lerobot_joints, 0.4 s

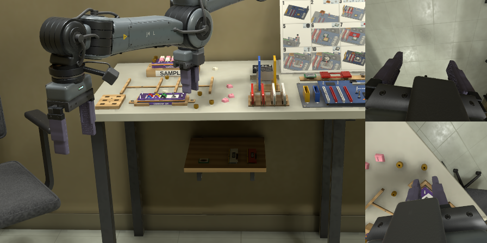R joints -2 20 -51 103 -70 -79 -41, 184 -55 64, 0 0 -100, 29 96 0, 26. L joints -1 2 70 101 5 -103 -75, 166 627 169, 0 0 -100, 0 -100 0, 94. Torso joints 584. Base. Camera -471 1595 616, 36 -87 -35, -93 -37 -5
{"right_j1.pos": -2.1, "right_j2.pos": 19.6, "right_j3.pos": -50.8, "right_j4.pos": 102.7, "right_j5.pos": -69.8, "right_j6.pos": -78.9, "right_j7.pos": -41.0, "right_grip.pos": 27, "left_j1.pos": -0.5, "left_j2.pos": 2.1, "left_j3.pos": 69.7, "left_j4.pos": 100.8, "left_j5.pos": 5.3, "left_j6.pos": -102.7, "left_j7.pos": -74.9, "left_grip.pos": 100, "t1.pos": 583.6, "forward.pos": 0.0, "left.pos": 0.0, "turn_left.pos": 0.0}

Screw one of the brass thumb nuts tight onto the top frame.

{"right_j1.pos": 3.0, "right_j2.pos": 22.0, "right_j3.pos": -60.4, "right_j4.pos": 102.4, "right_j5.pos": -69.2, "right_j6.pos": -75.7, "right_j7.pos": -50.9, "right_grip.pos": 27, "left_j1.pos": -0.5, "left_j2.pos": 2.1, "left_j3.pos": 69.8, "left_j4.pos": 100.9, "left_j5.pos": 5.3, "left_j6.pos": -102.7, "left_j7.pos": -74.9, "left_grip.pos": 100, "t1.pos": 583.6, "forward.pos": -0.1, "left.pos": 0.0, "turn_left.pos": 0.0}
